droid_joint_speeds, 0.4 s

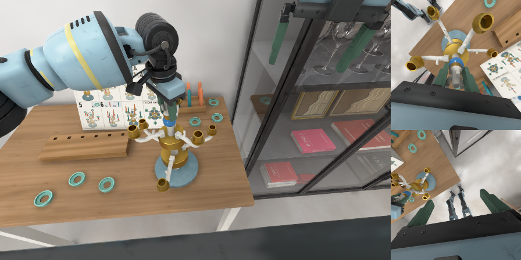R joints 139 46 -96 100 -64 104 -104, 430 -240 502, 0 -1 -100, -33 -94 1, 110. L joints 106 15 -85 82 -90 96 -167, 507 41 315, 0 0 -100, 81 59 0, 33. Torso joints 485. Base. Camera 134 -6 664, 65 -5 -75, -8 -100 0

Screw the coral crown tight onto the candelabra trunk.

[0.00, 0.00, 0.00, 0.00, 0.00, 0.00, 0.00, 0.00, 0.00, 0.00, 0.00, 0.00, 0.00, 0.00, 0.04, 0.58, 0.000, 0.000, 0.000, 0.000]
